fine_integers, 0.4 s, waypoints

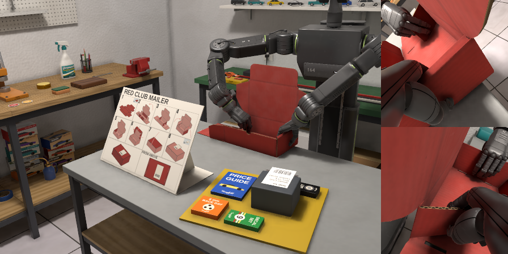R 399 -250 27, -35 5 -93, 18 98 -2, 0, tips -2 47 98, 19 43 104, 6 51 107, -9 36 47, -18 36 42. L 474 -24 26, 1 7 -100, 17 98 7, 3, tips 15 -39 100, 19 -55 105, 4 -55 103, -10 -55 102, -23 -54 92. Base. Camera 1831 447 645, -77 -53 -36, -56 83 -4
39883,-24955,2749,-2613,-27664,-253,0,-188,4660,9811,1943,4256,10400,626,5057,10687,-885,3609,4672,-1848,3553,4234,47393,-2421,2610,2683,31262,1050,340,1511,-3876,10014,1892,-5453,10490,381,-5498,10334,-993,-5452,10201,-2321,-5405,9197,0,0,0

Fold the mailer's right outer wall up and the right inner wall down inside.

39708,-24773,3368,-2426,-27697,-146,0,-190,4760,9810,1849,4256,10393,624,4957,10687,-859,3593,4669,-1803,3505,4281,47665,-1988,2235,2571,31244,1158,0,1749,-6284,8408,1657,-3212,9547,380,-4606,10036,-978,-4898,10054,-2252,-5064,9093,7,-3,-2
